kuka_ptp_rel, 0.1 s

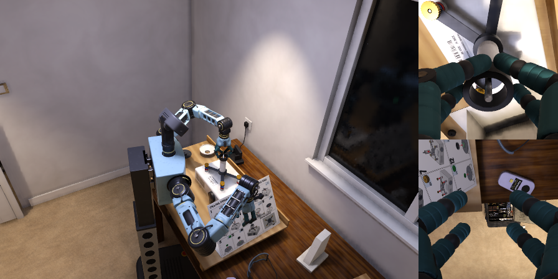R joints 111 90 -83 123 106 -113 114, 335 -370 404, 0 0 -100, 20 -98 0, 38, tips 19 -27 131, 19 28 131, -19 27 131, -19 -27 131. L joints 101 52 -87 118 -79 97 59, 404 168 346, 0 0 -100, 99 -14 0, 1, tips 19 12 126, 19 -5 124, -19 -31 131, -19 32 131. Torso joints 758. Base. Camera -115 -1277 1607, 23 77 -60, 96 -27 3

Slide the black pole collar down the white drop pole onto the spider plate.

R: GRIP(38.9)
L: PTP_REL {A1 -0.29, A2 0.12, A3 -0.19, A4 0.18, A5 -0.35, A6 -0.29, A7 0.00}
L: GRIP(0.2)
